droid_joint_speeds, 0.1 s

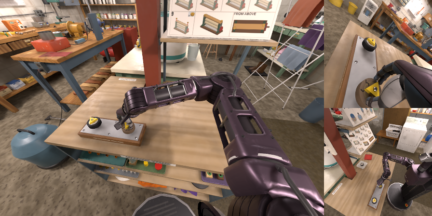R joints 94 27 -93 119 60 -68 63, 452 49 883, 0 0 -100, 81 58 0, 35, tips 13 15 105, 20 63 105, 5 63 105, -8 34 55, -17 33 50. Torso joints 541. Base. Head -15 44. Camera 130 -23 1266, 69 -19 -70, -27 -96 0

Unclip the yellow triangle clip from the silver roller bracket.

[0.00, 0.00, 0.00, 0.00, 0.00, 0.00, 0.00, 0.65, -0.001, 0.061, 0.000, 0.001, -0.050, -0.002, 0.000, -0.052, -0.001, 0.000, 0.000, 0.000, 0.000, 0.000, 0.000, 0.000, 0.000, 0.000, 0.00, 0.00, 0.00]
